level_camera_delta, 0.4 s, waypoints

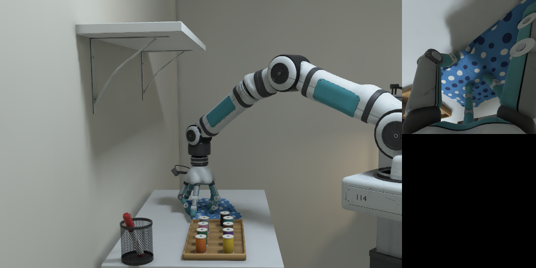R -10 445 1605, 0 100 0, 99 0 12, 64, tips 0 -41 147, 113 -37 129, 24 32 146, -24 32 146, -113 -36 129. Camera 1410, 0 12 99, 100 2 0

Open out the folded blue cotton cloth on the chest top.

R502502500500500500526t500493500i500500500m509513500r492513501l500500500
